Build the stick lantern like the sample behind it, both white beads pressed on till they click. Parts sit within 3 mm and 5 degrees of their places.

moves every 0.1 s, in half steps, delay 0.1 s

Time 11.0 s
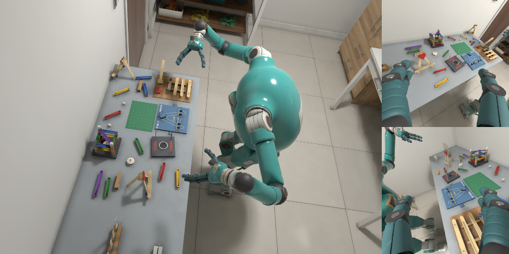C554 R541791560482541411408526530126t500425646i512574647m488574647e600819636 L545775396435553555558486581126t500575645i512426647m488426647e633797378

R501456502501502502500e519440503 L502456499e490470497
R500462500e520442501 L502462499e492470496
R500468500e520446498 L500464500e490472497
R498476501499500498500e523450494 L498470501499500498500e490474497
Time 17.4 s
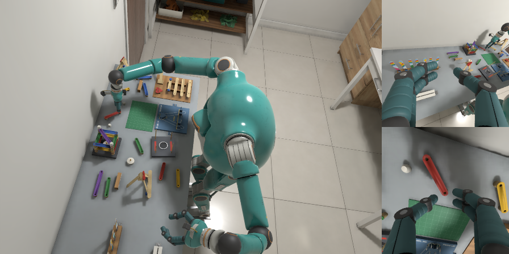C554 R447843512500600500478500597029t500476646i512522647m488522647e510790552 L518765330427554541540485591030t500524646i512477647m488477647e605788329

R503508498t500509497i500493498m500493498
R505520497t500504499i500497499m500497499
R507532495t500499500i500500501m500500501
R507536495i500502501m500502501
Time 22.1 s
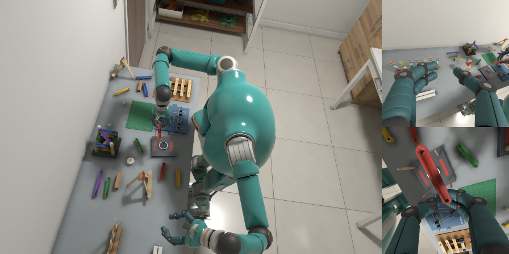C554 R506820473500600499405500531004t500489644i512509646m488509646e504772548 L518765330427554541540485591030t500524646i512477647m488477647e605788329

R495504496501498502500
R495506496502498503500
R493506497501498504500
R493506497501498504500
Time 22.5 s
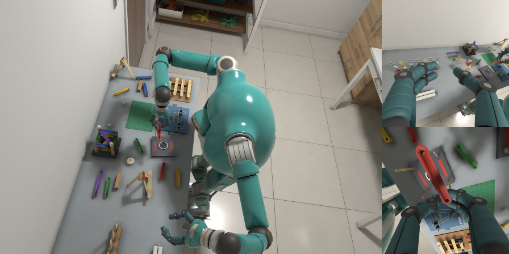C554 R505821472498600500405498530004t500489644i512509646m488509646e503772547 L518765330427554541540485591030t500524646i512477647m488477647e605788329

R493506497
R492504496501500504500
R492504496501498504500
R495506496
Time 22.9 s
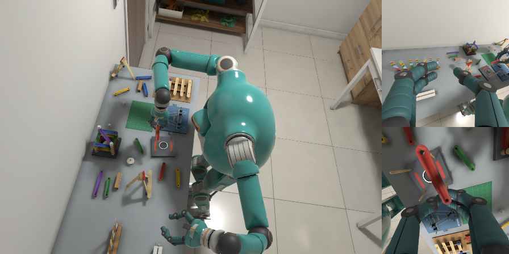C554 R503822472495600500404495529004t500489644i512509646m488509646e503772546 L518765330427554541540485591030t500524646i512477647m488477647e605788329

R495506496500498503500
R496506498t500523488i500480490
R497506500501500502500
R499510498
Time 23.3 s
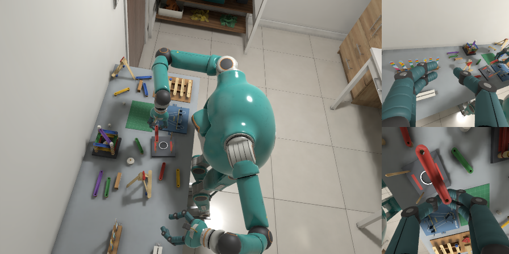C554 R502824471493600500404494528004t500489644i512509646m488509646e503773545 L518765330427554541540485591030t500524646i512477647m488477647e605788329

R499510498
R500510500
R500510500
R500512500
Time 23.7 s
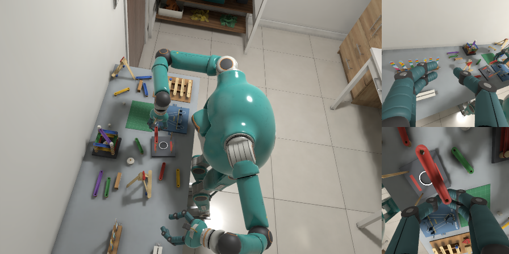C554 R502826471493600501404493528004t500489644i512509646m488509646e503774545 L518765330427554541540485591030t500524646i512477647m488477647e605788329

R500512500
R500512503
R500510503
R500510500
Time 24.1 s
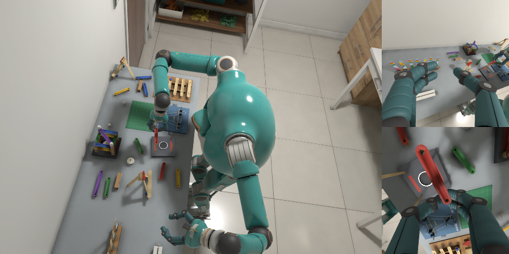C554 R502828471493600501404493528004t500489644i512509646m488509646e504775546 L518765330427554541540485591030t500524646i512477647m488477647e605788329

R500512500
R500512500
R500510500
R500510500
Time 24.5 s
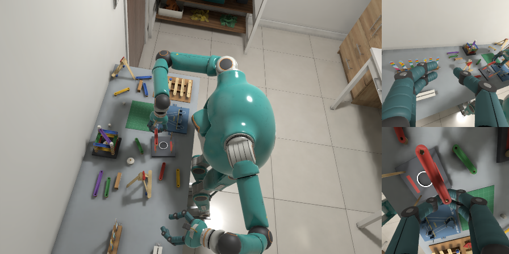C554 R502831471493600501404493528004t500489644i512509646m488509646e504777546 L518765330427554541540485591030t500524646i512477647m488477647e605788329

R500510500
hold
R500502500
hold
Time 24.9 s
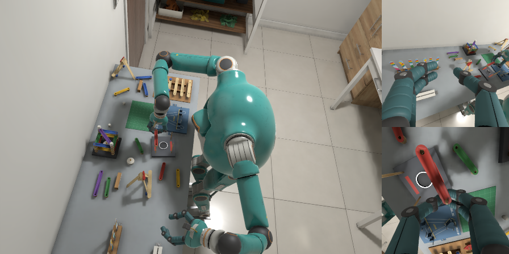C554 R502832471493600501404493528004t500489644i512509646m488509646e504777546 L518765330427554541540485591030t500524646i512477647m488477647e605788329

hold
R500506500
R500512500
R500522500
R498530501
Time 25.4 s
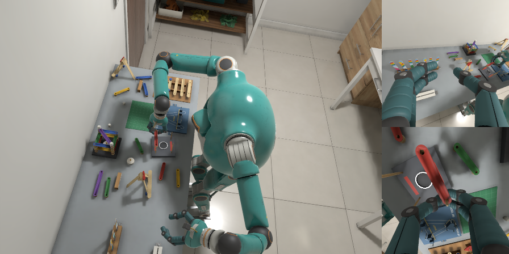C554 R502835471493600501404493528004t500489644i512509646m488509646e504779546 L518765330427554541540485591030t500524646i512477647m488477647e605788329

R498536501
R498540501
R500542503501500502500
R500540503
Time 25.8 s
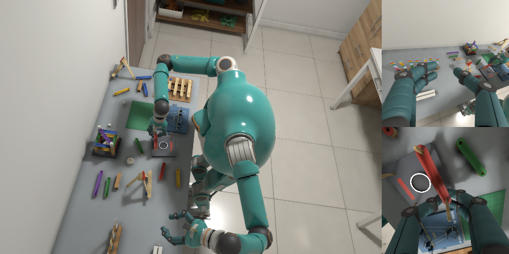C554 R502843471493600501404493528004t500489644i512509646m488509646e506784546 L518765330427554541540485591030t500524646i512477647m488477647e605788329

R500534503
R500526503
R498518501
R498512501
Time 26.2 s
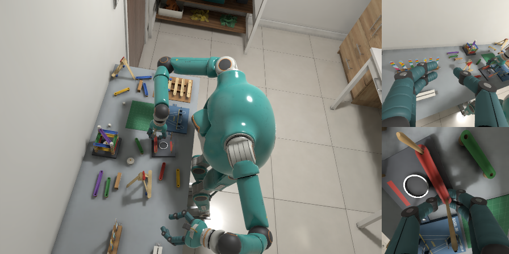C554 R502849471493600501404493528004t500489644i512509646m488509646e507787546 L518765330427554541540485591030t500524646i512477647m488477647e605788329

hold
R500504503
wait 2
Rt500512495i500490496m500490496
R500502503t500499500i500499500m500499500
R500500503t500498500i500501500m500501500
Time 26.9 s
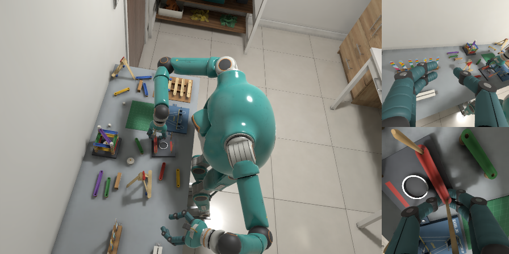C554 R502849471493600501404493528004t500488644i512510646m488510646e507787546 L518765330427554541540485591030t500524646i512477647m488477647e605788329

Rt500498500i500502500m500502500
R501500502t500497500i500503500m500504500
R501496502t500492501i500509500m500510500
R500482500t500488501i500513500m500511500
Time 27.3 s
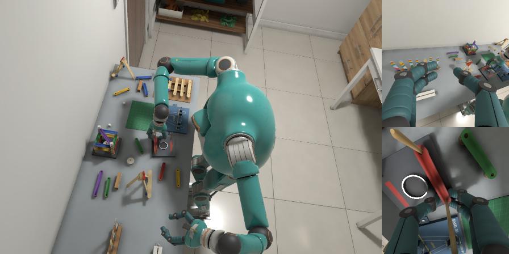C554 R502849471493600501404493528011t500485644i512513646m488513646e507787546 L518765330427554541540485591030t500524646i512477647m488477647e605788329

R499462498t500491501i500510500e491474501
R499428498t500497500i500504500e488454501
R502396496e484442499
R505392487e484442487
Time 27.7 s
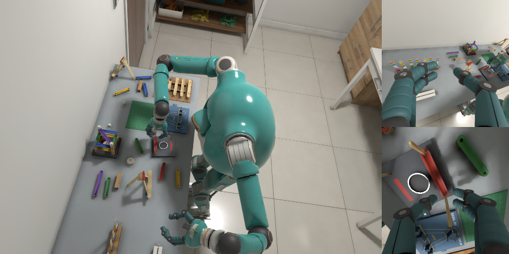C554 R502837471492600501404492528031t500475645i512523646m488522646e504778546 L518765330427554541540485591030t500524646i512477647m488477647e605788329

R510412473497502500500e483454473
R519448447494508502500
R530486421494512502500
R535510397493518500500
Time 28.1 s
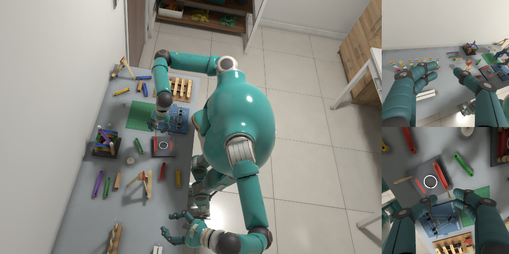C554 R505822463492600498405493532030t500476645i512523646m488523646e501773535 L518765331427555541540485591030t500524646i512477647m488477647e605788329

R540524386492522496500
R538534393497522492500
R530544411500520490500
R518562446503516490500
